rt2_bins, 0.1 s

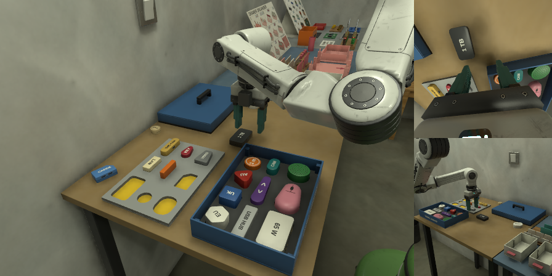R 630 90 88, -1 0 -100, -100 4 1, 58. Base. Camera 392 768 488, 42 -74 -52, -89 -46 -5

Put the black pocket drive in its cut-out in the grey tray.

0 138 116 121 127 127 127 99 128 128 128
